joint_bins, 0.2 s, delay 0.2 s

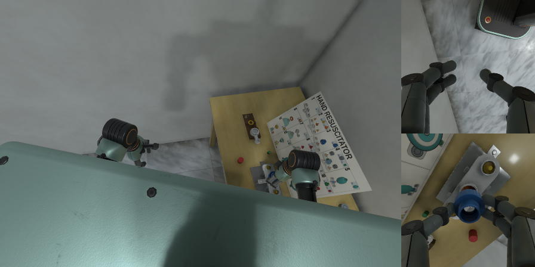R joints -17 8 105 8 -88 -148, 322 -277 830, 0 0 -100, -87 50 0, 36, tips 0 -27 145, 12 27 146, -12 26 146. L joints -27 15 128 13 -100 19, 272 276 918, 0 0 -100, -99 -17 0, 34, tips 0 26 145, 12 -25 147, -12 -25 146. Torso joints 866. Base. Camera 110 11 1605, 41 8 -91, 20 -98 0

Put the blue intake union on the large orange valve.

129 127 121 127 134 127 44 128 128 128 128 128 128 128 128 128 128 128 128 128 128 128 69 128 128 128 128 128 128 128 128 128 128 128 128 128
